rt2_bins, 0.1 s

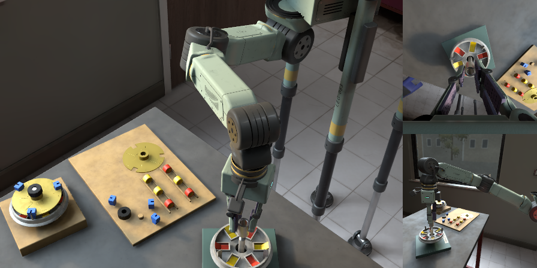R 584 497 969, 0 0 -100, 74 -67 0, 20. Base. Camera 889 1048 1780, -27 -68 -68, -93 37 0

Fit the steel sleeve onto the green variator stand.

0 128 128 125 128 128 128 255 128 128 128
